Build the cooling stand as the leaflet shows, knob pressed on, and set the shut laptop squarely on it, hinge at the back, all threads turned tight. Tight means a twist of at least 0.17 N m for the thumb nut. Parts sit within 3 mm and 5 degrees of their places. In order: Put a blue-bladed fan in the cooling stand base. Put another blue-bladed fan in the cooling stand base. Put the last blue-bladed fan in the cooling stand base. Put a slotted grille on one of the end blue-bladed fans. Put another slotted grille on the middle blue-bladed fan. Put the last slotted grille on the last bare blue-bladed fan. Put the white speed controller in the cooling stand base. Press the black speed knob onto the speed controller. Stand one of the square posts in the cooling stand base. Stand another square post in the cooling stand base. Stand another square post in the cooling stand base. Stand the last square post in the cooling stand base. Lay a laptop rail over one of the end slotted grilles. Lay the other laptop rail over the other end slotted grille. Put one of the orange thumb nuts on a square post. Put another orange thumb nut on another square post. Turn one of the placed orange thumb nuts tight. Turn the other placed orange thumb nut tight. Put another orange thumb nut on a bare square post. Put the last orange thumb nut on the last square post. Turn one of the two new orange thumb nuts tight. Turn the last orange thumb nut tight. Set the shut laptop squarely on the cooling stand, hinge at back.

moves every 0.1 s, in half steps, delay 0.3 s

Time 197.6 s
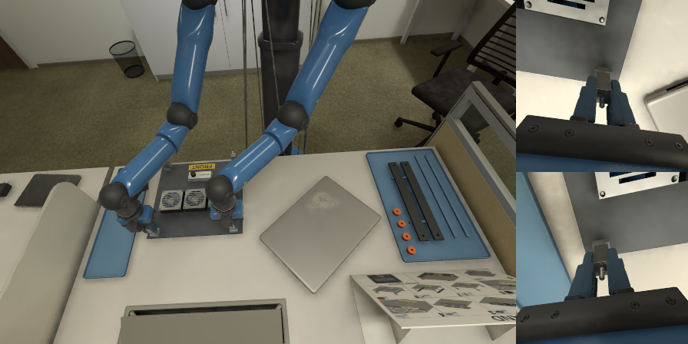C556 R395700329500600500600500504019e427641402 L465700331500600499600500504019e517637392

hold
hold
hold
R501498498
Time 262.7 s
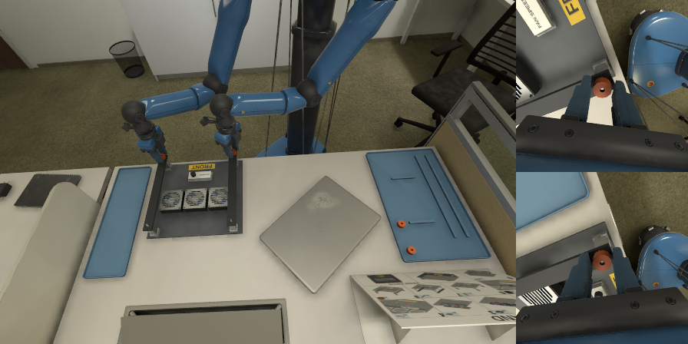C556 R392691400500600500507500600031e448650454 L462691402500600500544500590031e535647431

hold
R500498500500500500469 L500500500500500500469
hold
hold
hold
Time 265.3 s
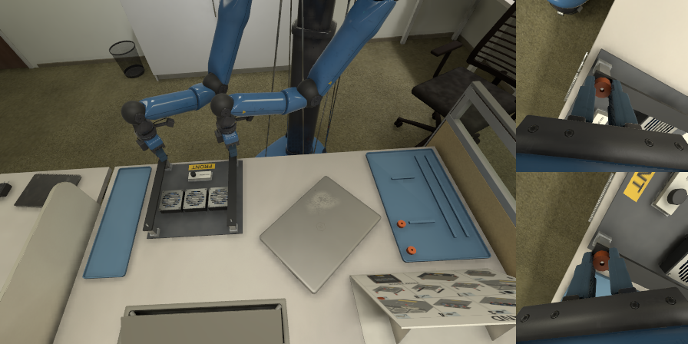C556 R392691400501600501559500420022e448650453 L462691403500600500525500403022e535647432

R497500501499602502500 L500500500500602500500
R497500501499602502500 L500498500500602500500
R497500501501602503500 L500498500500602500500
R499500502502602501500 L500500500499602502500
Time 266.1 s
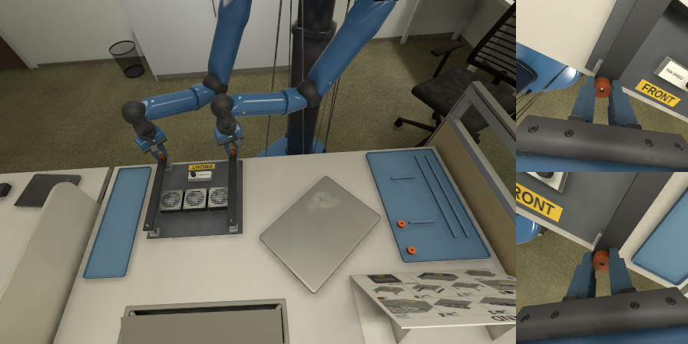C556 R392691399501600500420501441022e448650454 L462691403500600500403500476022e535647432

R500500500502602501500 L500500500500602500500
R499500502500596500500 L499500502500596500500
R499500502500558500500 L499498502500558500500
R500500500500520500500 L500498500500520500500
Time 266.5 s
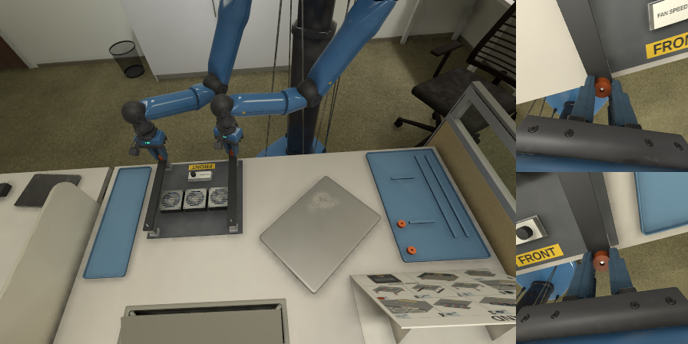C556 R392691399500600500401500515022e448650454 L462691402500600500414500552022e535647431

hold
hold
hold
hold
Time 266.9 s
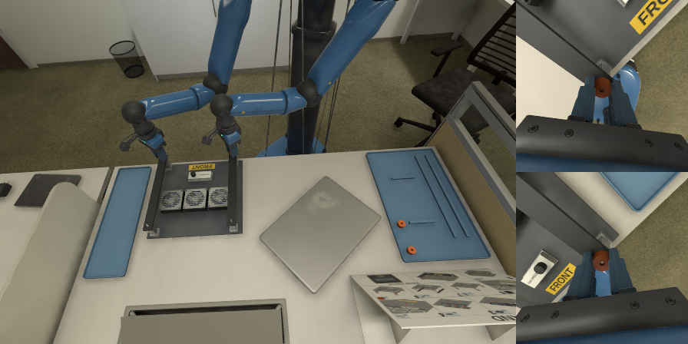C556 R392691400500600500418500558022e448650454 L462691402501600500446500584022e535647432

hold
R502500501
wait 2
R500500500500500500510 L500500500500500500510
R500500500500500500509 L500500500499500502509
hold
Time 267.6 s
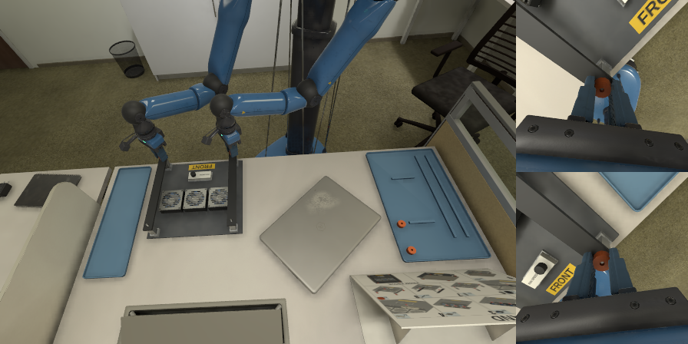C556 R392691400500600500418500558022e448651454 L462691402500600500447500584022e535647431

hold
hold
hold
R502500501500476500500 L501498503500476500500
R502500501500434500500 L501498503502434501500
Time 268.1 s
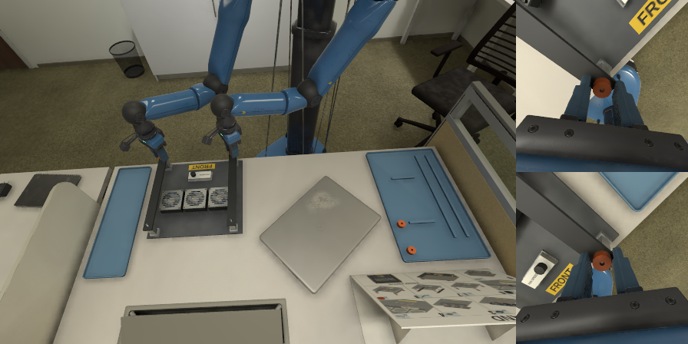C556 R392691399500600500418500558031e448650454 L462691402500600500446500584031e535647432

R500498500500406500500 L500500500502406501500
R500498500500398500500 L501500498500398500500
R500500500500398500500 L500500500501398498500
R500500500500398500500 L500500500500398500500
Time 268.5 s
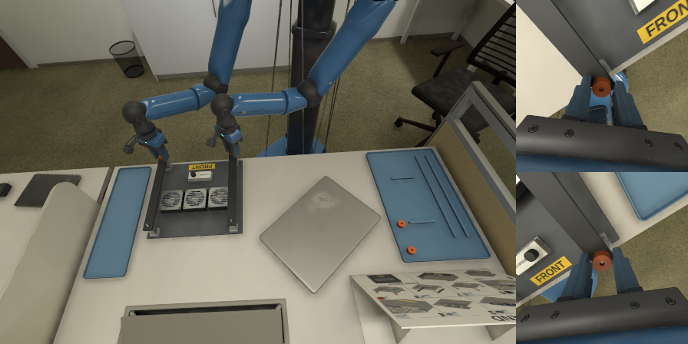C556 R392691400500600500404500528031e448651454 L462691403499600500422499562031e535647432

R500500500500398500500 L500498500500398500500
R500498500500398500500 L502498501500398500500
R502498501500398500500 L500500500500398500500
R502500501500398500500 L500500500500398500500
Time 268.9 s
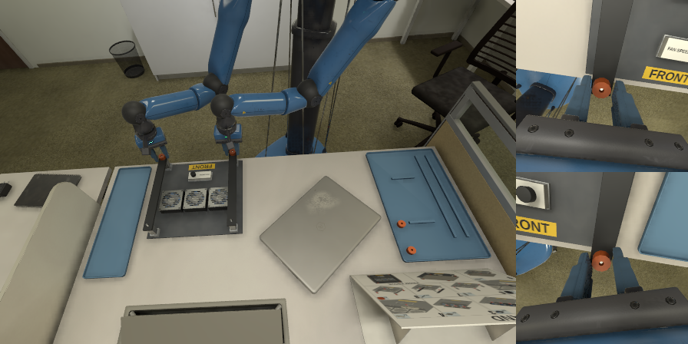C556 R392691399500600500413500451031e448651454 L462691402499600500401499488031e535647432

R500500500500398500500 L500500500500398500500
R500500500500398500500 L500500500500398500500
R500498500500398500500 L500500500500398500500
R500498500500398500500 L500498500500398500500
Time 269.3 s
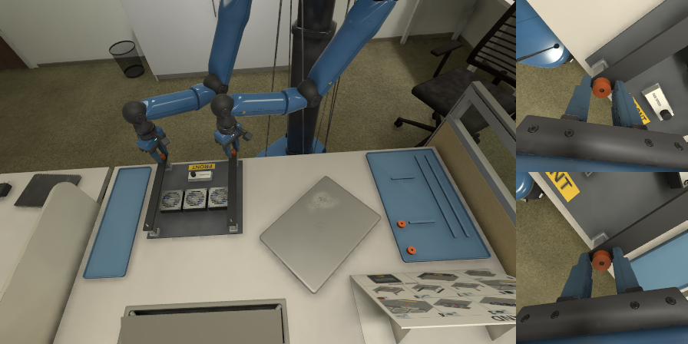C556 R392691400500600500473500404031e448651454 L462691402500600500438499421031e535647432

R500500500500398500500 L502498501500398500500
R500500500500398500500 L502500501500398500500
R500500500500398500500 L500500500500398500500
R500498500502398501500 L500498500502398501500
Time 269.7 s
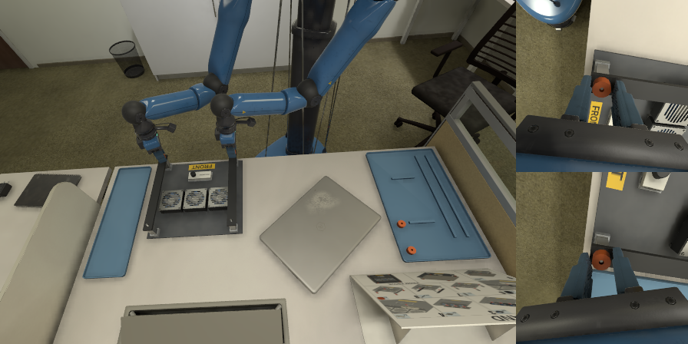C556 R392691399500600500549500413031e448651454 L462691402500600499512499401031e535647432

R502498501502398501500 L500498500502398501500
R502500501500398500500 L500500500500398500500
R500500500500422500500 L500500500500422500500
R500500500500464500500 L502500501500464500500
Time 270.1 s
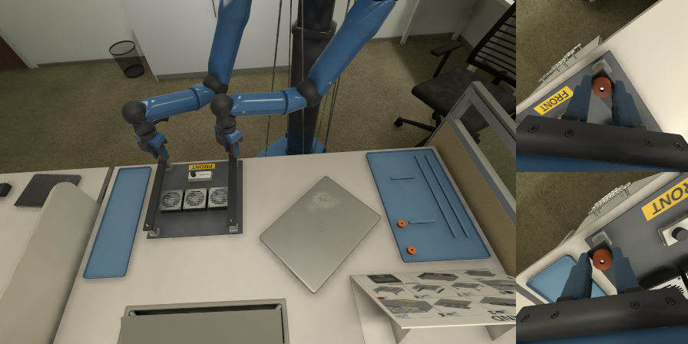C556 R392691399500600500596500473031e448650454 L462691402500600500579500439031e535647432

hold
R500500500500500500500 L500500500500500500500
hold
R500498500500500500469 L499498502500500500469
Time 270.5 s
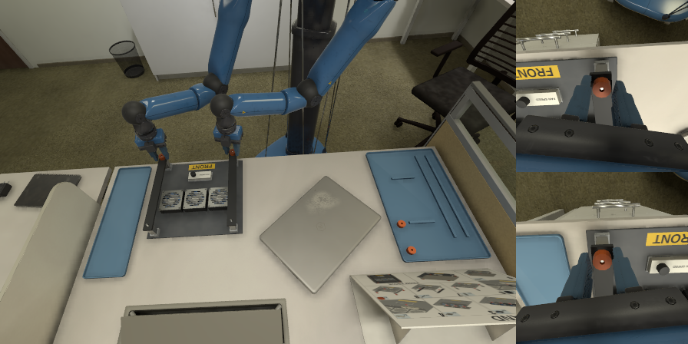C556 R392691399500600500598500519031e448651454 L462691402500600500598500480031e535647432

hold
L500500500
hold
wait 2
R500500500500524500500 L502500501500524500500
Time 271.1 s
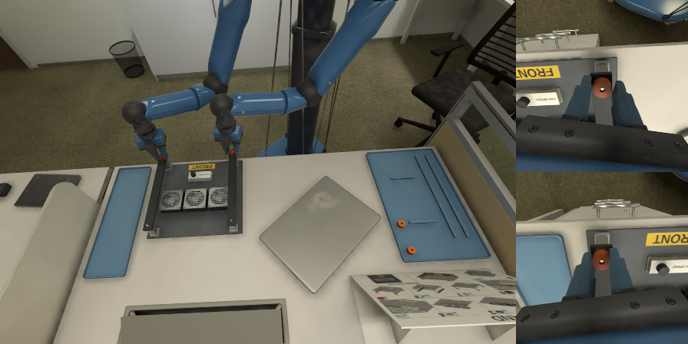C556 R392691399500600500598500519022e448650454 L462691403500600500598500480027e535647432

R500500500500568500500 L502500501500566500500
R502500501500596500500 L500500500500596500500
R502500501500604500500 L500500500500604500500
R500500500500606500500 L500500500500604500500
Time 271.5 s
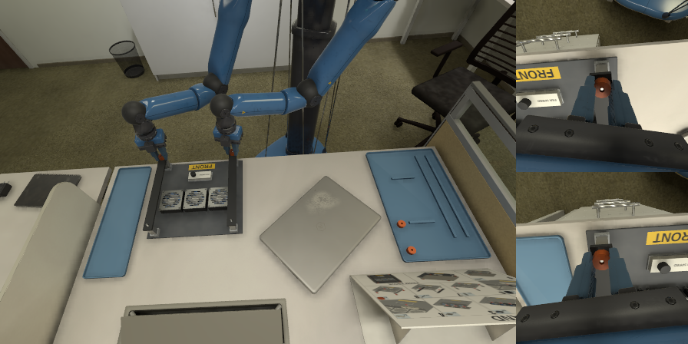C556 R392691399500600500599500511022e448650454 L462691403500600500596500473022e535647432

R500500500498606499500 L500500500500604500500
R500500500498606499500 L500500500500604500500
R501500498498606499500 L500498500500604500500
R501500498500606500500 L500498500500604500500
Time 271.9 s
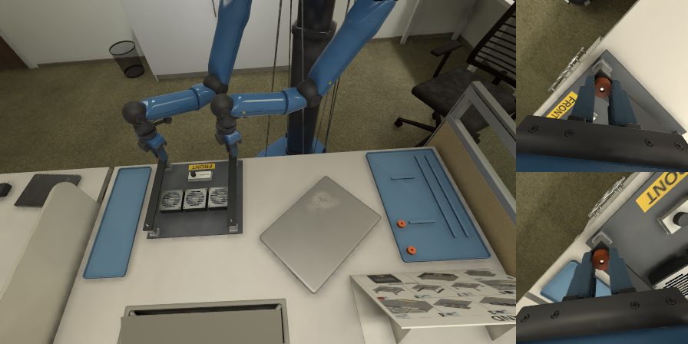C556 R392691400499600500579501438022e448650454 L462691403500600500551500414022e535647432

R501500498500606500500 L500500500499604502500
R501500498497606501500 L500500500499604502500
R501500498497606501500 L500498500500604500500
R501500498498606499500 L500498500500606500500
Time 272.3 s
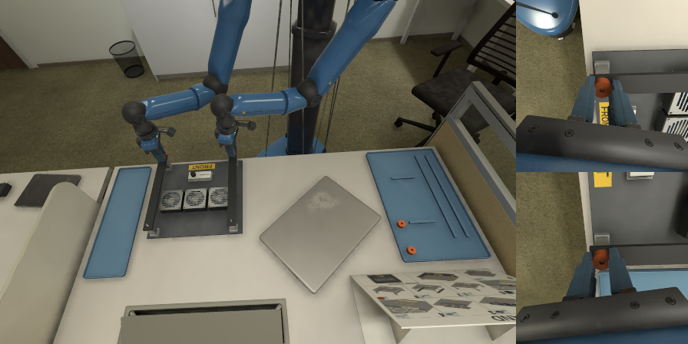C556 R392691400500600501509501400022e448650453 L462691403500600500473500404022e535647432

R501500498498606499500 L500500500500606500500
R501500498499606502500 L500500500499604502500
R499500497499606502500 L500500500499604502500
R499500497500582500500 L500498500500582500500
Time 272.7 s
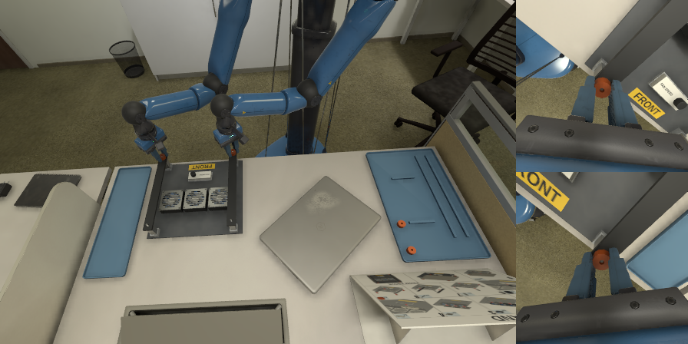C556 R392691400500600500433501425022e448650454 L462691403500600500412500453022e535647431

R499500497500540500500 L500498500500540500500
hold
hold
hold
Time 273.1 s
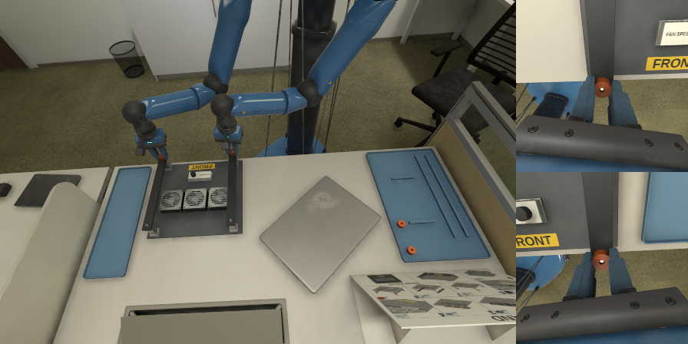C556 R392691400500600500401500488022e448651454 L462691403500600500403500523022e535647432

hold
hold
L499498497
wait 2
R499500497500502500512 L499498497500502500512
hold
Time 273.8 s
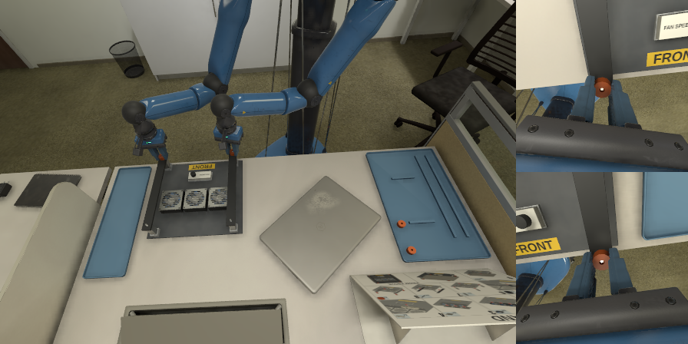C556 R392691400500600500400500493022e448651454 L462691403500600500404500527022e535647432

hold
L500500500
R500498500 L504488500500498500500
L509464501500490500500
R503484499499500502500 L518458497500472500500
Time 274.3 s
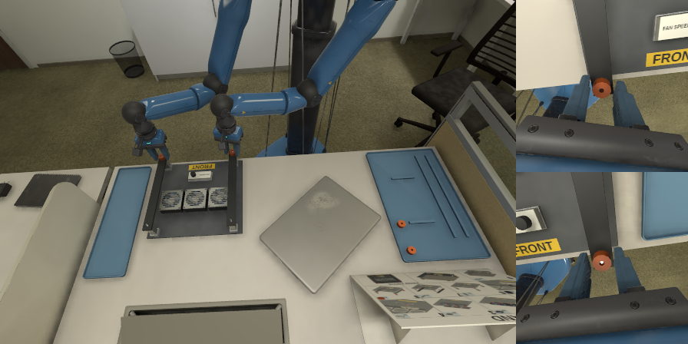C556 R392691399500600500400500493034e448650454 L462691402500600500404500527034e535647431

R509462496498498503500 L536476491499446502500
R530458488495490504500 L549492487500430504500
R561476475494480506500 L551500488500428507500
R583494469494472506500 L549504487500428507500
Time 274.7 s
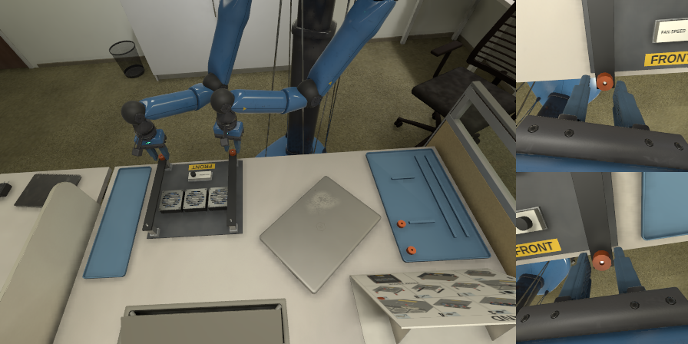C556 R392690399500600500400500494034e448650453 L464685402500600500401500517034e535647431

R592500465495470504500 L549504487501426505500
R595504463496468502500 L548506489501426505500
R597504464497468501500 L546508488501426505500
R597504464500468500500 L547508486502426504500
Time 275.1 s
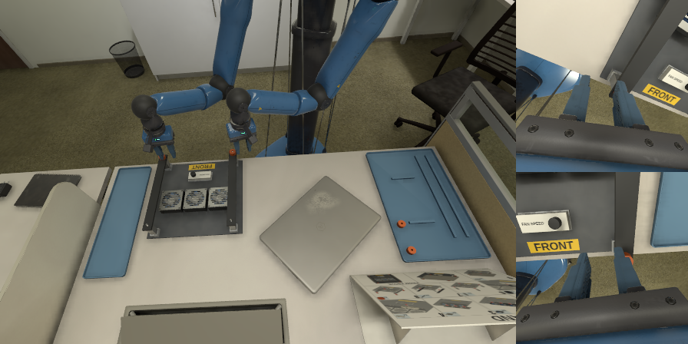C556 R404684395496600496402495480034e455653455 L475684399495600499407495463034e545652433

R597504464500468500500 L549506487502428504500
R597504464500468500500 L551506488504428505500
R596504466501468498500 L551506488505426503500
R596504466501468498500 L549508487505426503500
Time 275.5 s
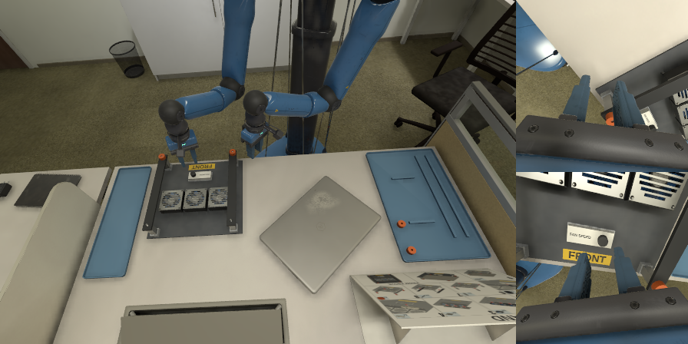C556 R425685387496600493410493457034e464656456 L485686396492600496443492418034e555657435

R597504464503468499500 L548508489505426503500
R597504464504468498500 L548506489505428503500
R596504466504468498500 L549506487505428503500
R596504466505468499500 L551508488505426503500
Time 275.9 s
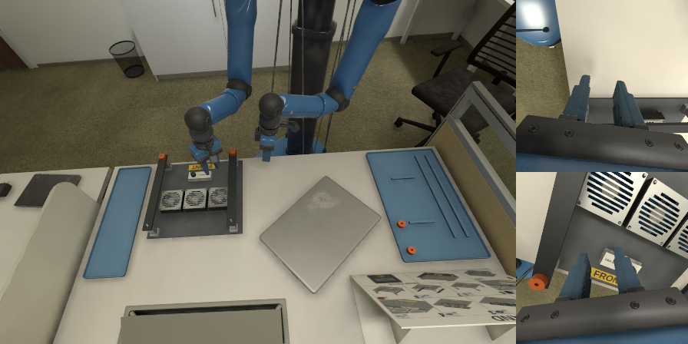C556 R447686379497600493424493436034e471656454 L496687393491600495496495400034e563659437

R597506468508468498500 L551508488505426503500
R595512467508470498500 L549506487503428502500
R593520466504470500500 L549506487503428502500
R593526466500468500500 L550508490505426503500
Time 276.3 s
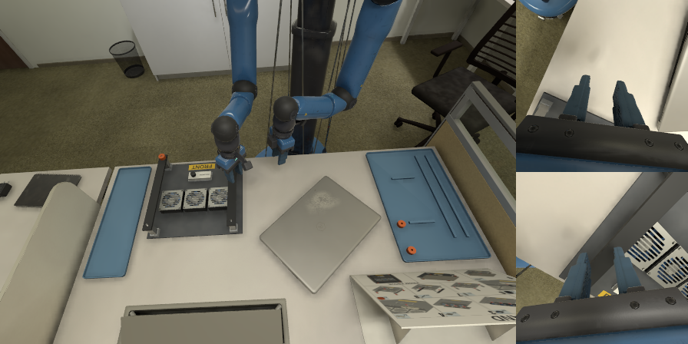C556 R469687371499600496442497419034e477655448 L508689391492599494551499414034e570661440

R593526466498468499500 L550508490505426503500
R592526465499470497500 L551506488506426501500
R592526465499470497500 L549506487504428500500
R585524468498472499500 L549508487504428500500
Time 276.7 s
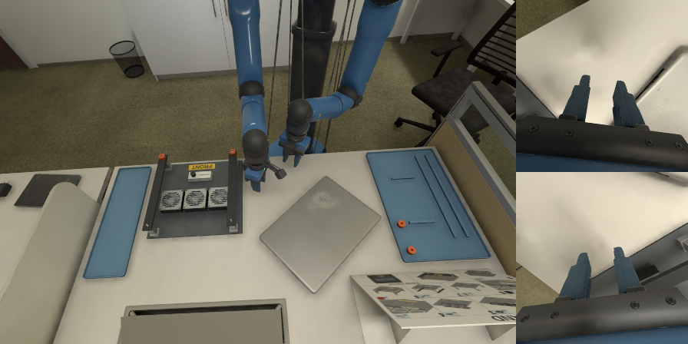C556 R490692364499600501463500407034e484651441 L519690388493600494589504455034e576662444

R573522473500476500500 L551508488503426502500
R550514481500482500500 L550506490503426502500
R521504491 L550506490504428500500
L550506490504428500500
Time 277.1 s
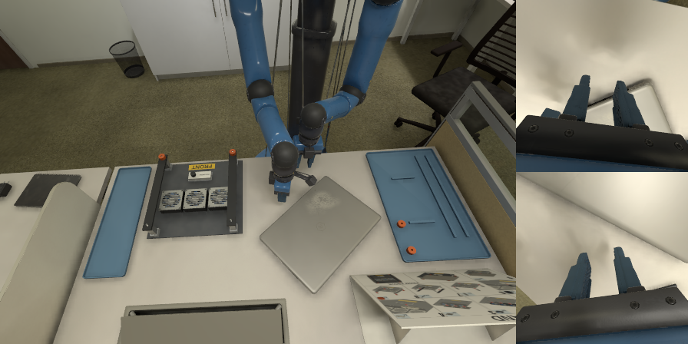C556 R511698356500600500486500401034e492645434 L530692385495600494599505510034e579662447

L548506489503426502500
L548506489502426501500
R500500500 L551508488503426499500
L551508488504428500500
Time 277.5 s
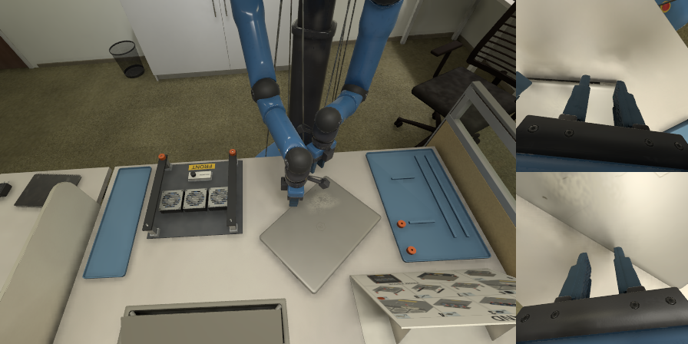C556 R518700354499600501494501400034e496642430 L541694383497600495578505562034e582662450

L550506490504428500500
L537504492503444499500
L518502497501474498500
hold
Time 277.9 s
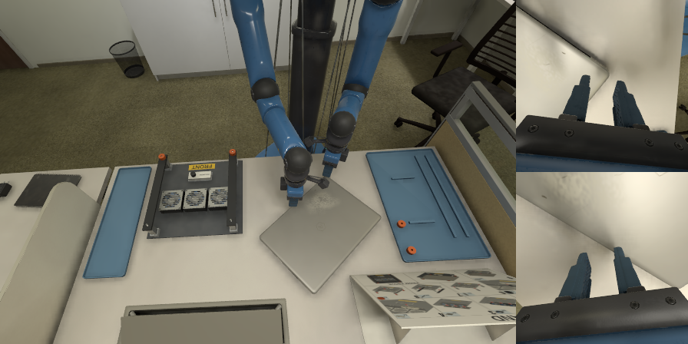C556 R517700354500600500494500400034e496643430 L553695380498600497532504595034e583662452

L499500502498500499500
hold
hold
hold
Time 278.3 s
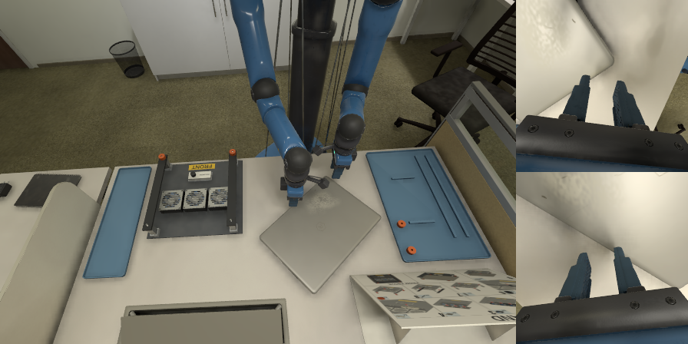C556 R517700354500600500494500400034e496643430 L558696379499600498506502600034e583662452

B500501501
B503508509
B507520524
R505500496500500500500 B511534540
